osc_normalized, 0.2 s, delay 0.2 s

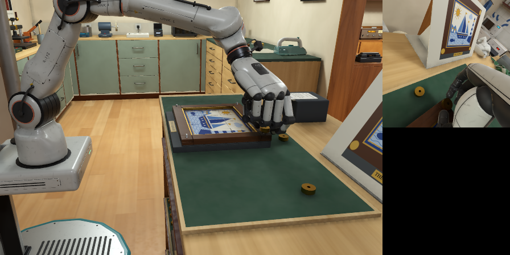R 716 -278 49, 1 0 -100, 50 -87 0, 17, tips 25 39 154, 24 94 157, 9 62 105, -14 57 93, -30 56 84. Base. Camera 428 -999 346, 12 93 -36, 99 -13 1

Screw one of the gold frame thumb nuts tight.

[-0.100, -0.051, -0.002, 0.000, 0.000, 0.000, 0.75, 0.000, 0.000, 0.000, 0.000, 0.000, 0.000, 0.000, 0.000, 0.000, 0.000, 0.000, 0.000, 0.000, 0.000, 0.000, 0.000, 0.000, 0.000]
